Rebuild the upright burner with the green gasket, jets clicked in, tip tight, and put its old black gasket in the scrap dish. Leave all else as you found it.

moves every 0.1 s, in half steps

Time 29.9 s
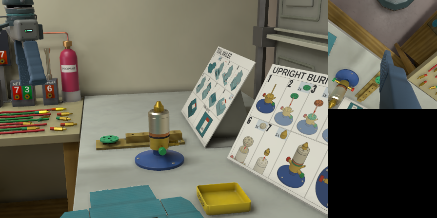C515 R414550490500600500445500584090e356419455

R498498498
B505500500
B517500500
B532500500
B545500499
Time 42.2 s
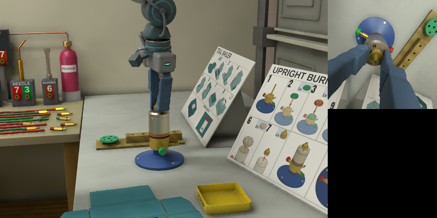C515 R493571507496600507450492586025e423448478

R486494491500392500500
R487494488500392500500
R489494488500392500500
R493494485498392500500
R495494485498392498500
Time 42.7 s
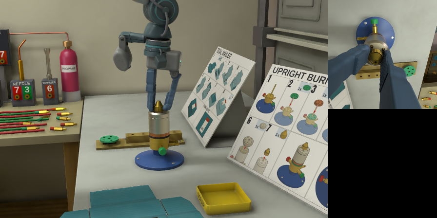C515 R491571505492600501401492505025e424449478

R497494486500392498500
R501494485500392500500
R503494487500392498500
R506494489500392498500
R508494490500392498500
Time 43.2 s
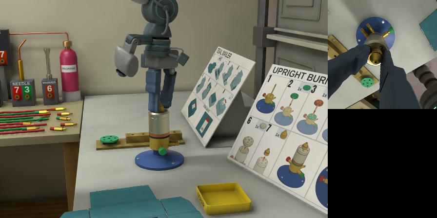C515 R492571502495600494441492420025e424449479

R509494492500392498500
R509494494500392498500
R509494496500400498500
R505494497500436500500
R502494498500476500500
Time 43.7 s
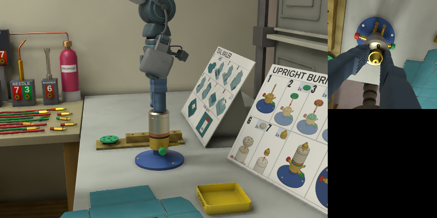C515 R495571501501600492522492403025e423448479

hold
hold
R497494497500500498513
hold
hold
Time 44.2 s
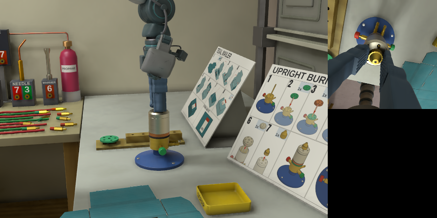C515 R495570501502600492524492403033e423448479

hold
hold
hold
R496498499500524500500
R489496496500566500500
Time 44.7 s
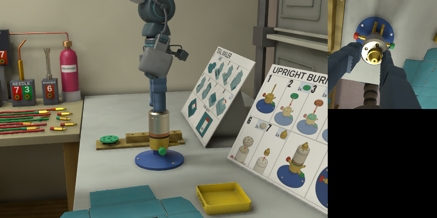C515 R494570500501600492512492401038e423448479

R485494497500596500500
R484494499500606500500
R483496506500608500500
R484498510500608500500
R486498513502606500500
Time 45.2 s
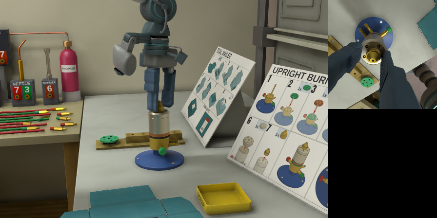C515 R491570501494600494425492434038e423448479

R488498513502606500500
R491496514500606500500
R495496515500608500500
R499498516500608500500
R501498516502606500500
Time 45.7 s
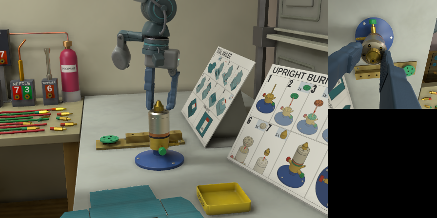C515 R490570505492600501404492526038e423448478

R503498516502606500500
R505496513500606500500
R508496510500606500500
R512496510502608500500
R513498505502608500500
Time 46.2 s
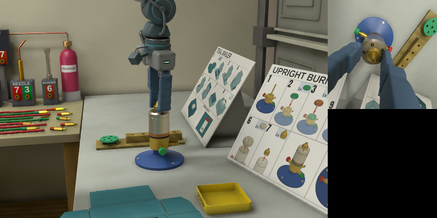C515 R493570508497600508468492595038e423448478

R513498501500606500500
R512498499500606500500
R514496497500606498500
R513496493500608498500
R510496492500608500500
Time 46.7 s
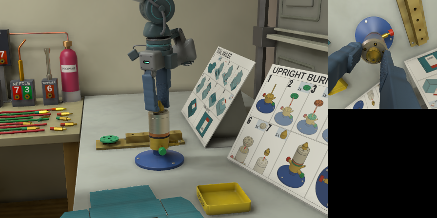C515 R497570508505600506561492579038e423447478

R508498488500606500500
R505498487500606500500
R503498485500608498500
R501496485498608498500
R497498486498606500500
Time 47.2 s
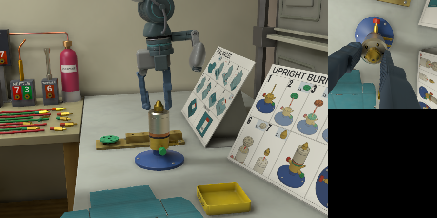C515 R498570504508600499599492494038e422447478

R493500485500606500500
R487500486500608500500
R485498489500608500500
R489498494500584500500
R493498497498542500500
